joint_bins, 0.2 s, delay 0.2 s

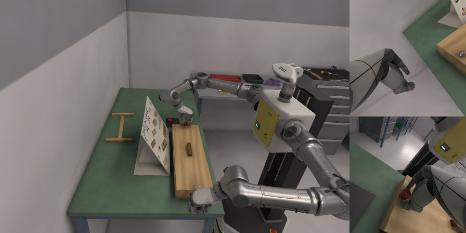R joints 79 52 -78 78 -60 108 49, 548 -204 84, 1 -1 -100, -100 9 -1, 21, tips 14 25 134, 16 77 135, 7 47 80, -11 43 71. L joints 39 93 -39 94 -90 51 -169, 598 478 103, 0 0 -100, -100 8 0, 14, tips 15 -29 134, 16 -72 135, 7 -47 80, -11 -43 71. Torso joints 614. Base. Camera 799 1021 866, -12 -85 -51, -99 10 7

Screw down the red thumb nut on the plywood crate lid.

134 124 125 135 110 138 91 52 128 128 128 128 128 128 128 128 128 128 128 128 128 128 128 128 128 128 128 34 128 128 128 128 128 128 128 128 128 128 128 128 128 128 128 128
